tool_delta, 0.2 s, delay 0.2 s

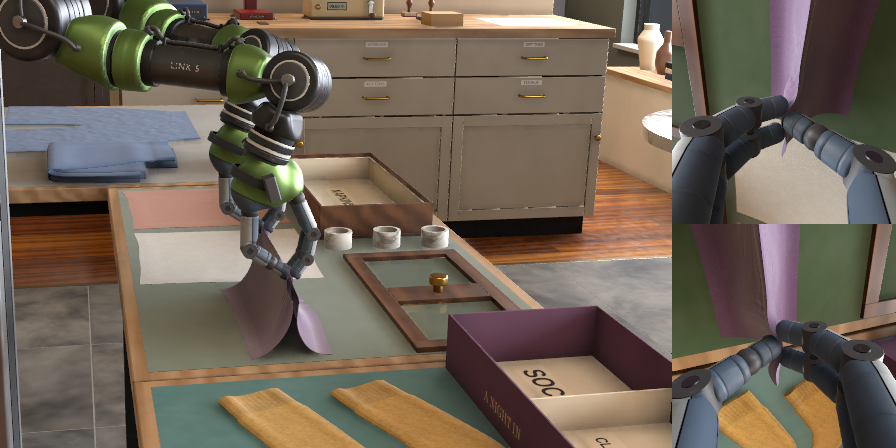R -47 433 1359, 28 96 7, 93 -28 23, 0, tips 0 -11 143, 12 3 144, -12 2 144. L -95 433 1566, 28 96 7, -93 29 -23, 0, tips 0 8 142, 12 -5 145, -12 -5 144. Base. Camera 545, 1 27 96, 100 -2 0

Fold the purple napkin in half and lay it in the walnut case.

R534582451468497504500t500508497i500493498m500492497 L466416453531502505500t500492497i500506497m500507497 B500500500
